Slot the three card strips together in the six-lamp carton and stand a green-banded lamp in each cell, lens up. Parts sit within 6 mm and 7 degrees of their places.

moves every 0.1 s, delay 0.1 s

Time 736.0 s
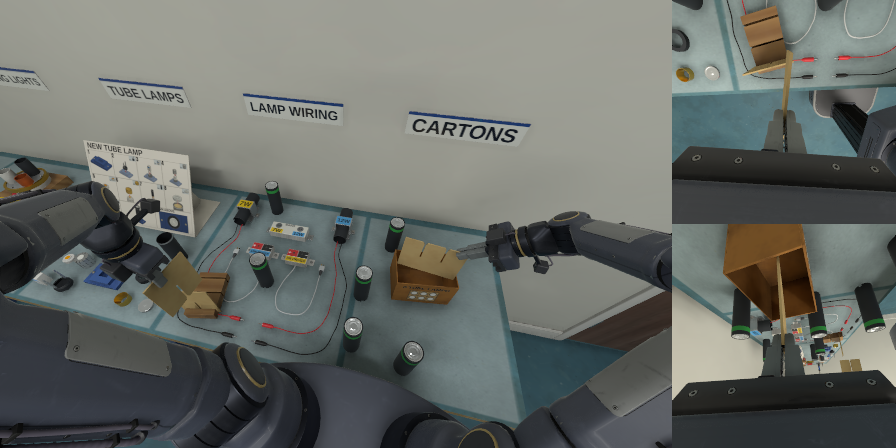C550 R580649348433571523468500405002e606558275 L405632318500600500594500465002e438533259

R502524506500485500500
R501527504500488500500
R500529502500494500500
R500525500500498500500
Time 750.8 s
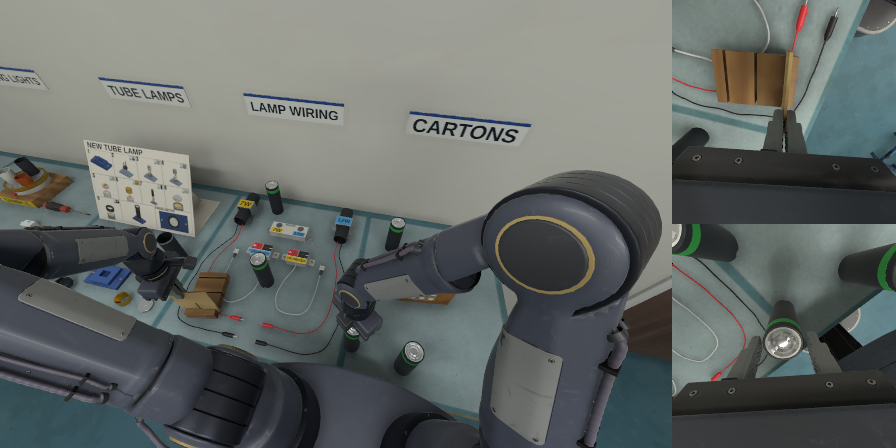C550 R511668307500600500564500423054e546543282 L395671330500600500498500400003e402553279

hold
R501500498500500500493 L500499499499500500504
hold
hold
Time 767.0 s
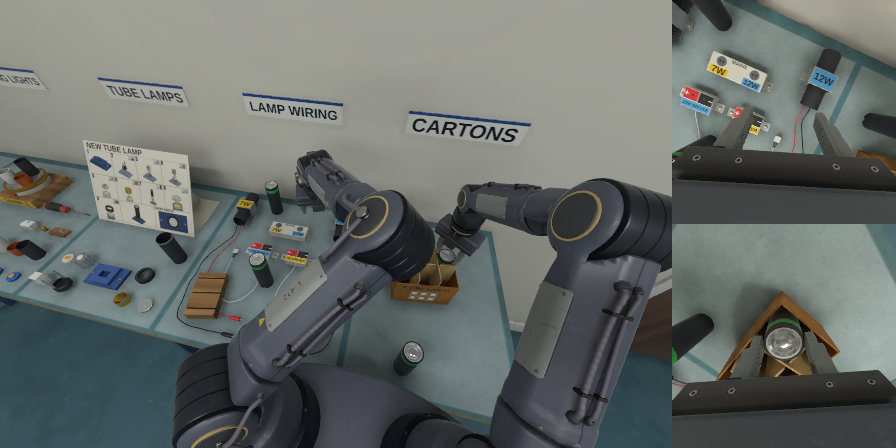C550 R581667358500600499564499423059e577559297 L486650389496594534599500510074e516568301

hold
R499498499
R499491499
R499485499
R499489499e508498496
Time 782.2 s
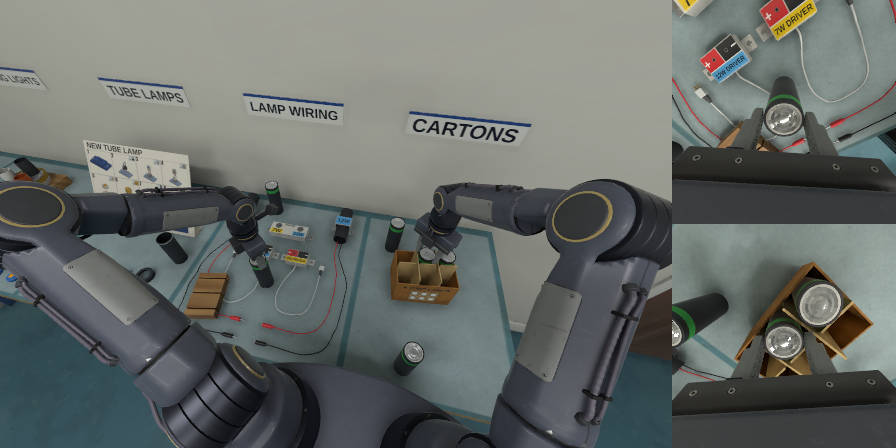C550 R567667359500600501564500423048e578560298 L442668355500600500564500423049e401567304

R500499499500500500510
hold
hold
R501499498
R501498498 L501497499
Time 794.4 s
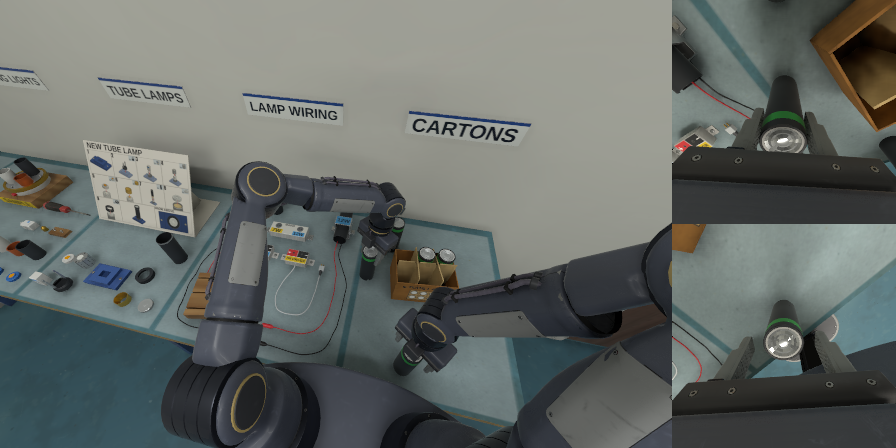C550 R545668293500600500564500423074e569538270 L526676363491599493563500423048e462589344

L500500499500500500526
hold
hold
hold
hold
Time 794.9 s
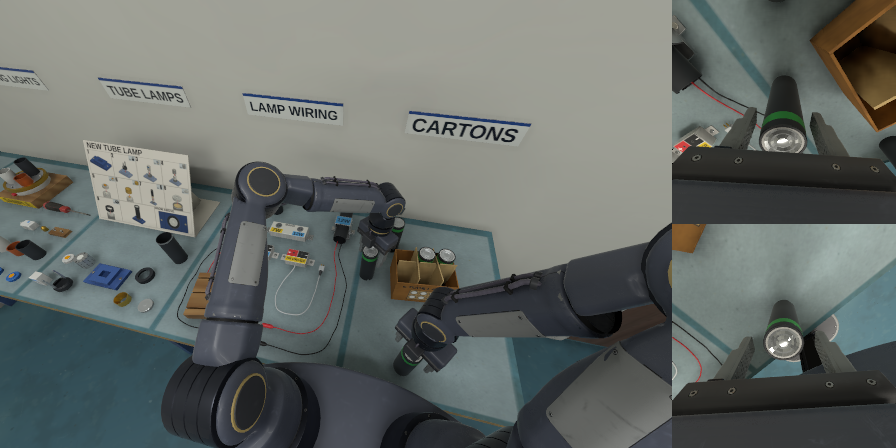C550 R545668293500600500564500423074e569538270 L526676363490599492563500423074e462589344

hold
L499496499
L499490499
L500481499e498494498
L500471499e496489496
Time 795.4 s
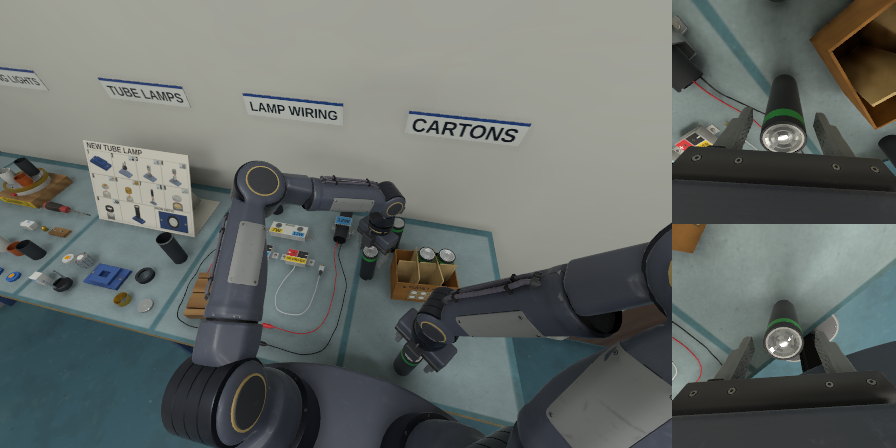C550 R545668293500600500564500423074e569538270 L526673363490599492563500423074e462588344

L499469499502500498500e491485495
L498477498505500494500
L497487497505500493500
L498495497504500495500
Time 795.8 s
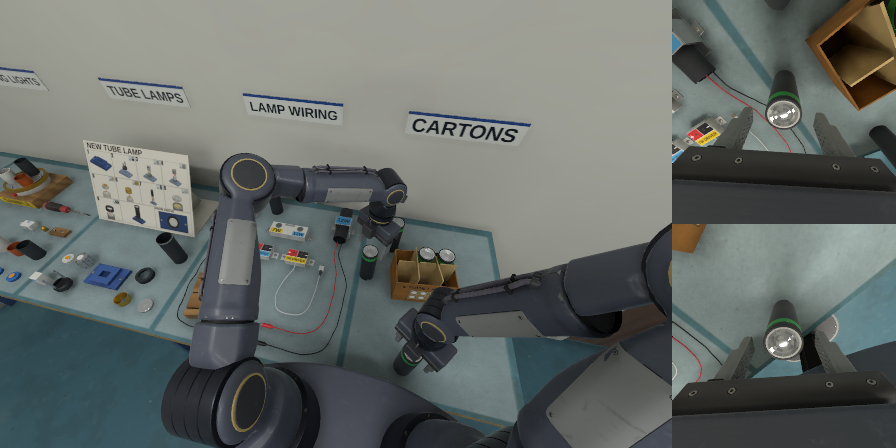C550 R545668293500600500564500423074e569538270 L525662363496600497563500423074e455581341

L499498499503500497500
hold
hold
hold
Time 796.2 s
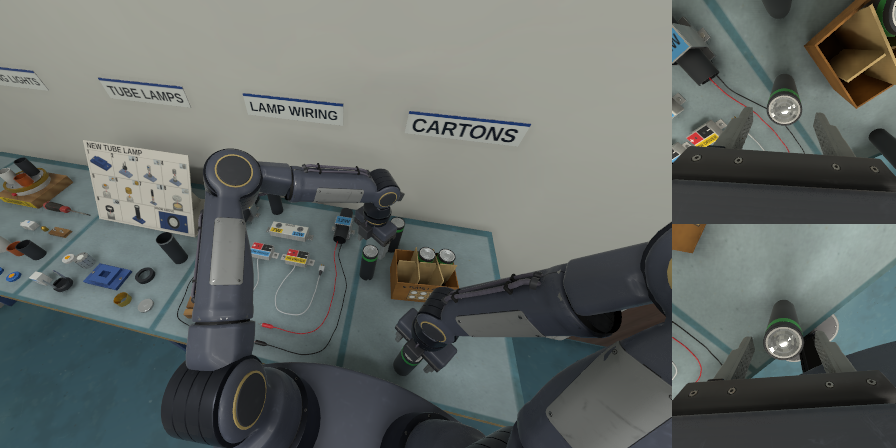C550 R545668293500600500564500423074e569538270 L525662363500600500563500423074e453580341

hold
L500506499
L500512499
L500513499
L500511499
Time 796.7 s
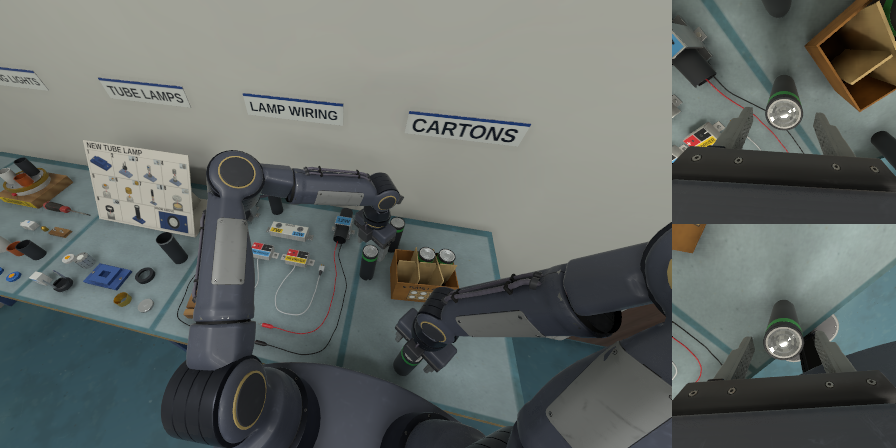C550 R545668293500600500564500423074e569538270 L525666363500600500563500423074e454582342

L500507499
hold
hold
R500499499500500500493 L500499499500500500493
hold
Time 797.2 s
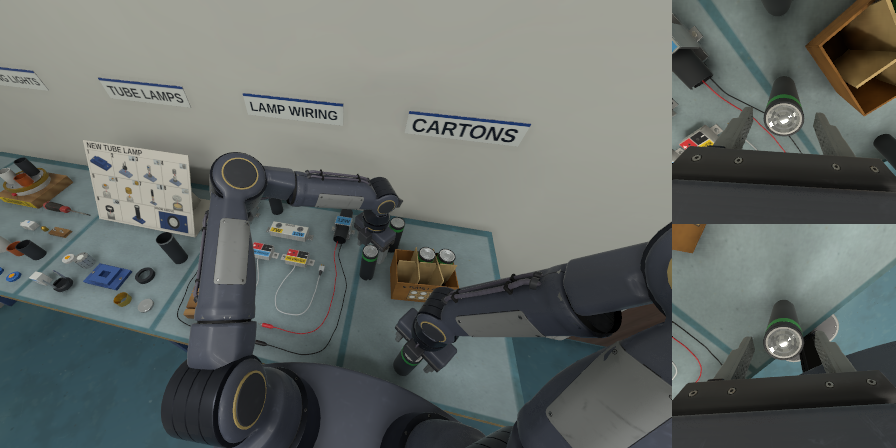C550 R545668293500600500564500423074e569538270 L525668363500600500563500423074e455583342

hold
hold
R499500499500500500493 L499500499500500500493
hold
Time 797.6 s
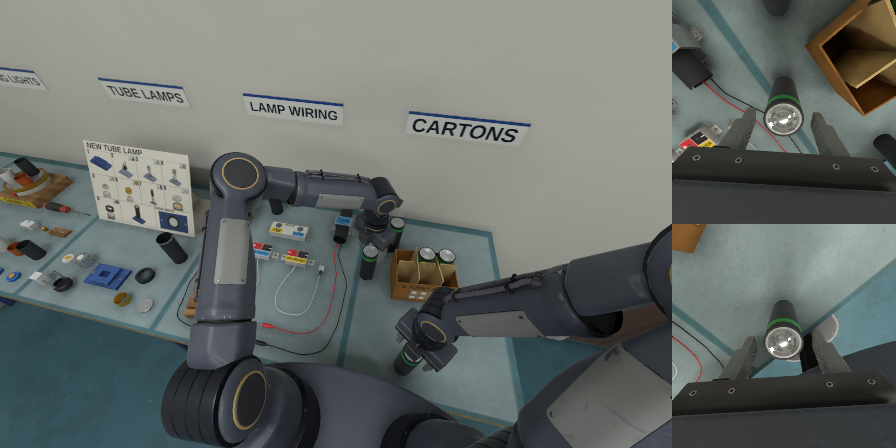C550 R545668293500600500564500423060e569538270 L525668363500600500563500423061e455583342

R500500499500500500493 L500499499500500500493
L500499499
R500499499500500500493 L500499499500500500493
hold
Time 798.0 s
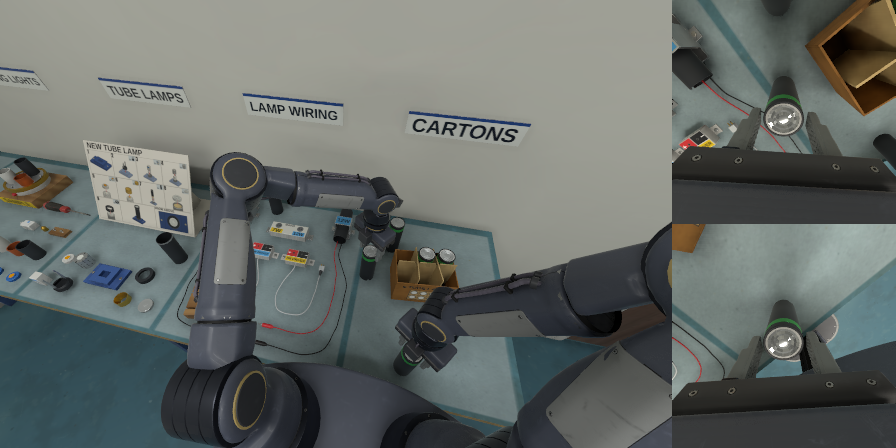C550 R545668293500600500564500423049e569538270 L525668363500600500563500423048e455583342

R500500499501500500493 L500499499500500500493
hold
L500498499
R500499499500500500504 L500491499501500500504
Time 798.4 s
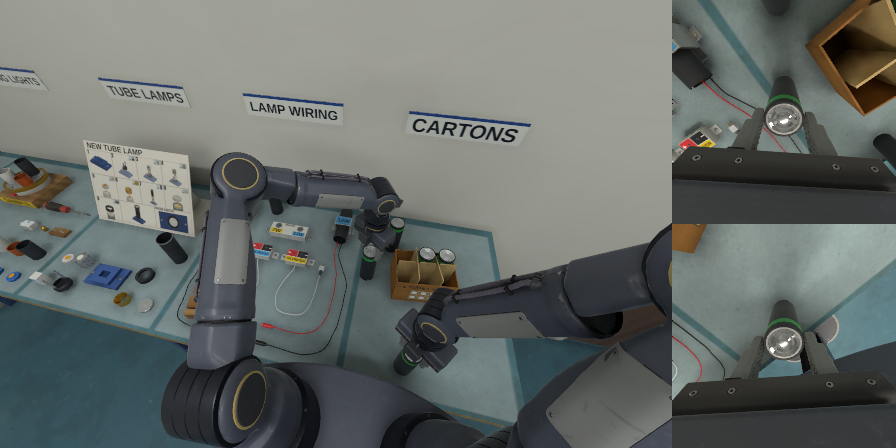C550 R545668293500600500564500423049e569538270 L525668363500600500563500423048e455583342

L500480500
L500465499e495487494
L500452499
L500446499
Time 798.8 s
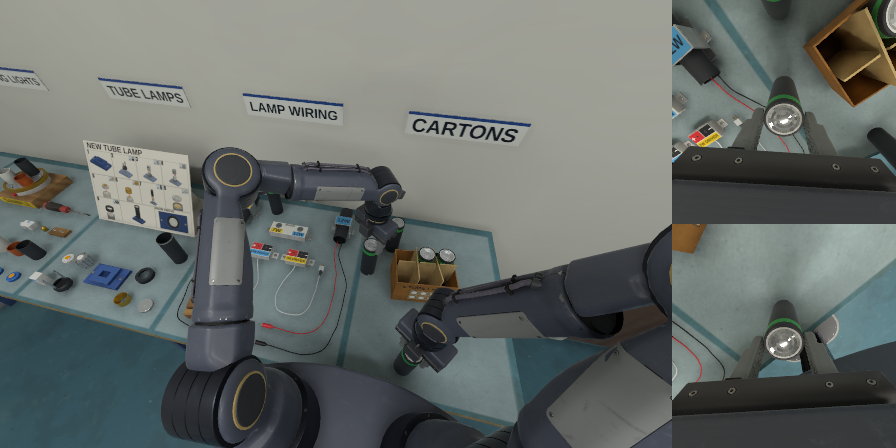C550 R545668292500600500564500423049e569538270 L525654363500600501563501423048e453576339

L502445498
L511449494e508485491
L521454489
L534468483
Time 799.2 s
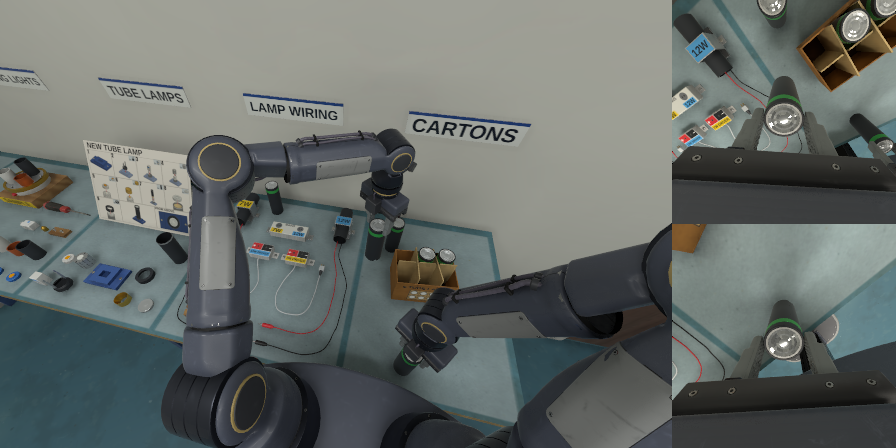C550 R545668292500600500564500423049e569538270 L529634361500600501563501423048e454570335

L544481479
L547493477
L549497476e544508497
R499500499 L549499477e545511495
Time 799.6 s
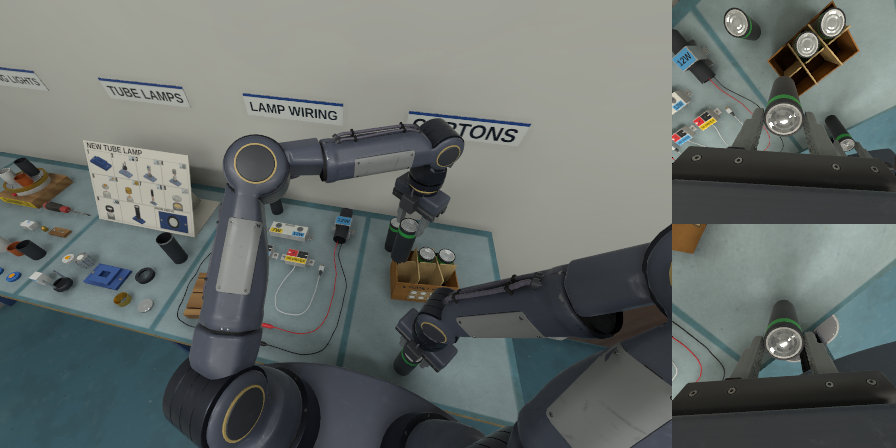C550 R545668293500600500564500423049e569538270 L550627351499600501563501423048e474569333

L545500479e542510492
L533503483
L519505490
L508504495
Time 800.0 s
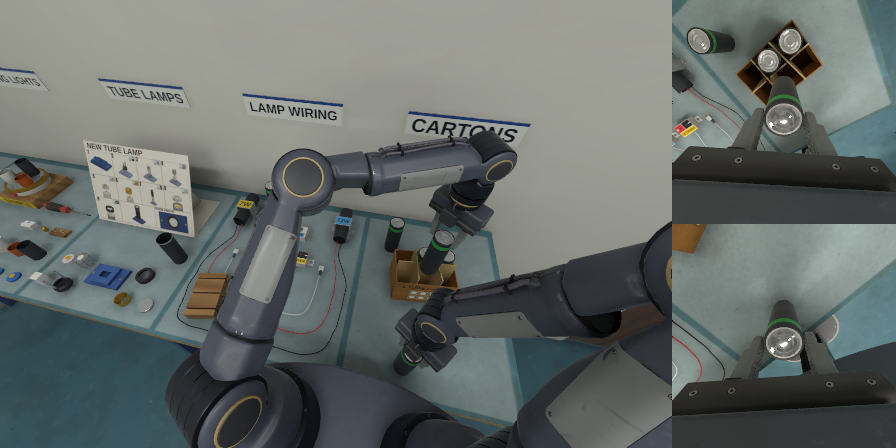C550 R544668293500600500564501423049e569538270 L565629345499600501564501423048e488573330

L502500498
L499499499
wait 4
L498499500
hold
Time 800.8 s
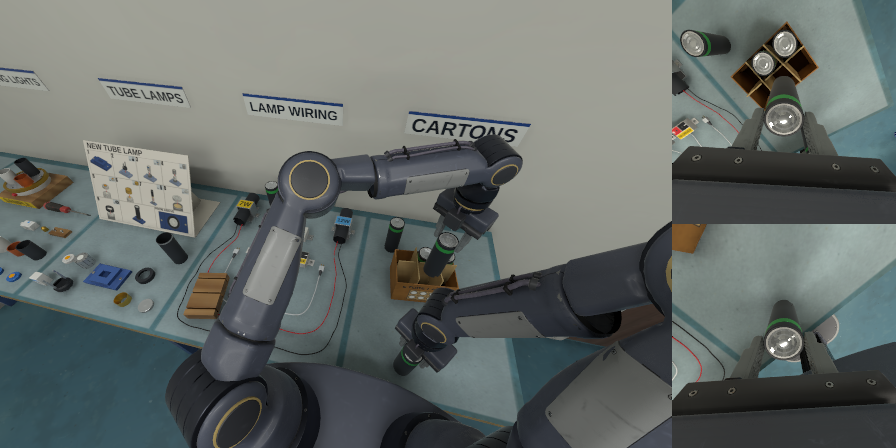C550 R544668293500600500564500423049e569538270 L566629344500600501563501423048e489573330

hold
hold
L499505499
L499512500499501500500
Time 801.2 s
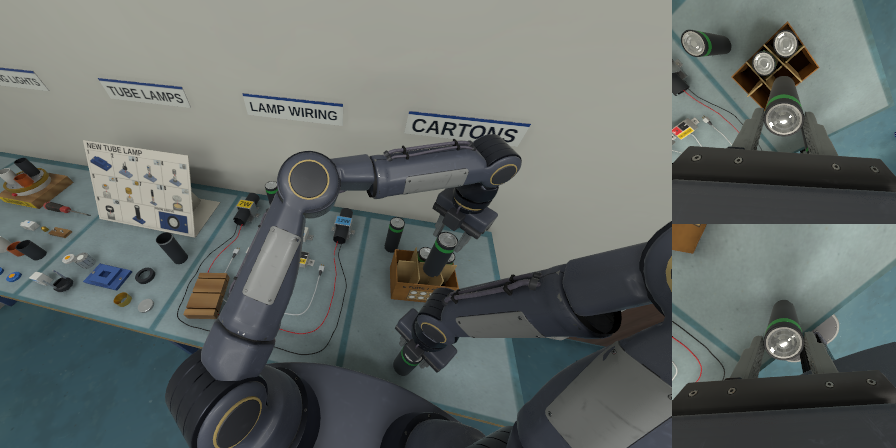C550 R544668293500600500564500423049e569538270 L566630345500600501563501423048e489573330

L499517502
L500518503500500499500
L500518502
L499521502
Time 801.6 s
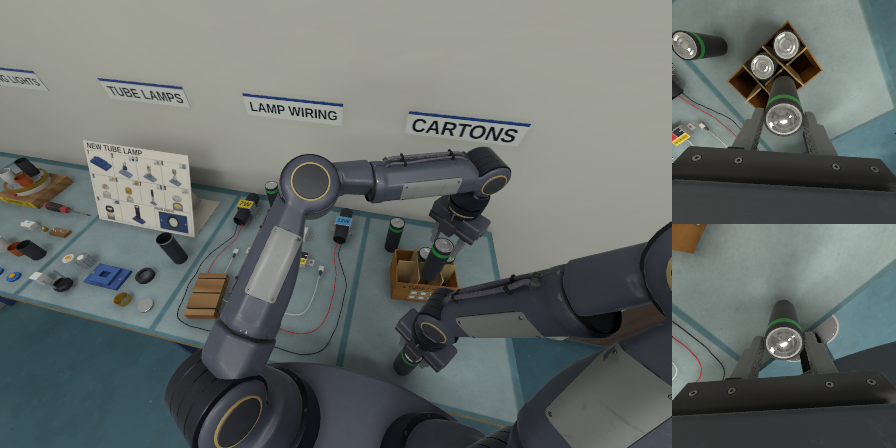C550 R544668293500600500564500423049e569538270 L566638346500600500563500422048e489576332

L499527501
L499534500e501517508
L498539498e501519509
L497541498e502518508
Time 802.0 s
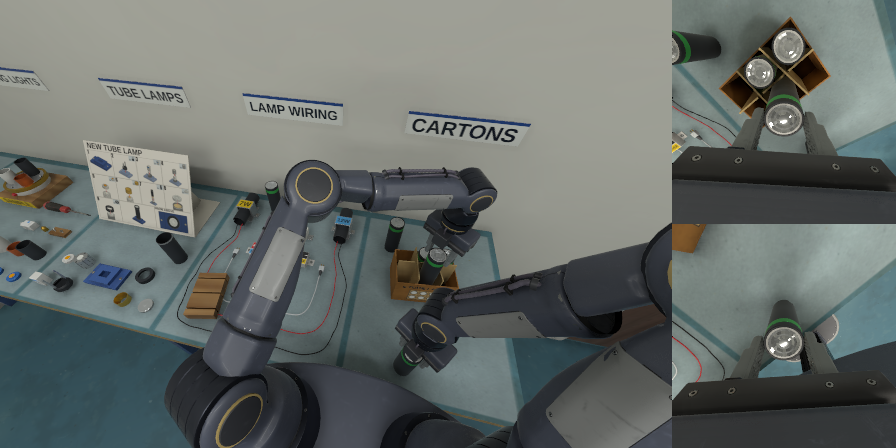C550 R544668292500600500564500423049e569538270 L566653346500600500563500422048e489582335

L498534498e502516506
L498524498
L498517498
L499510499
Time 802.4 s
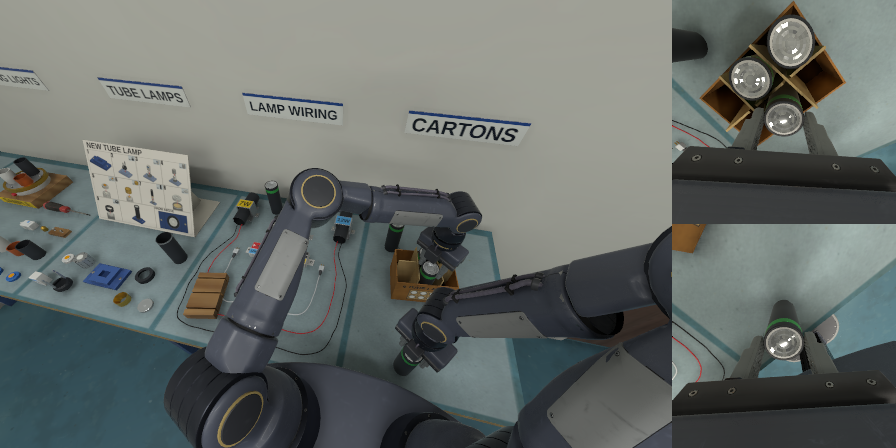C550 R544668292500600500564500423049e569538270 L565665346500600500563500422048e489587337

L500505499
hold
L499499499
hold
